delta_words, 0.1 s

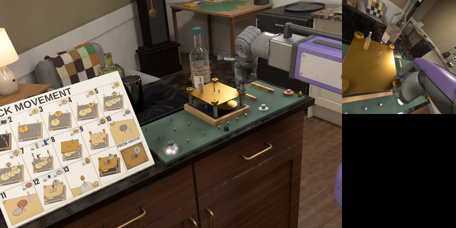R 187 497 1122, 0 100 -1, 5 1 100, 17, tips 15 31 121, 24 63 123, 6 63 123, -8 29 69, -16 30 59. Base. Camera 599, -5 45 89, 99 12 0

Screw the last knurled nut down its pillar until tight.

R left 1 up 1 tipaway 1 cw 30 close 15t503517493i499492498m499490496r500499496l500500498 B500500500
